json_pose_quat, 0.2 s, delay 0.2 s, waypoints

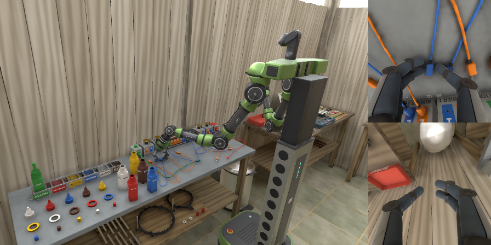R 483 -460 270, 43 -11 -90, 19 98 -3, 23, tips 0 -21 146, 12 19 147, -12 19 147. L 536 552 18, 6 -8 -100, 36 93 -5, 22, tips 0 20 145, 12 -19 146, -12 -19 146. Base. Camera -673 1376 902, 71 -60 -38, -63 -78 5
{"right": {"position": [0.483, -0.460, 0.270], "rotation": [0.223, 0.092, 0.970, -0.035], "gripper": 0.023, "thumb": [0.000, -0.021, 0.146], "index": [0.012, 0.019, 0.147], "middle": [-0.012, 0.019, 0.147]}, "left": {"position": [0.536, 0.552, 0.018], "rotation": [0.035, 0.185, 0.982, -0.033], "gripper": 0.022, "thumb": [0.000, 0.020, 0.145], "index": [0.012, -0.019, 0.146], "middle": [-0.012, -0.019, 0.146]}, "base": [0.000, 0.000, 0.000]}

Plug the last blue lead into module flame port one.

{"right": {"index": [0.012, 0.021, 0.147], "middle": [-0.012, 0.020, 0.147]}, "left": {"position": [0.532, 0.553, 0.016], "rotation": [0.039, 0.180, 0.982, -0.035], "gripper": 0.023, "thumb": [0.000, 0.021, 0.146], "middle": [-0.012, -0.019, 0.147]}, "base": [0.000, 0.000, -0.001]}
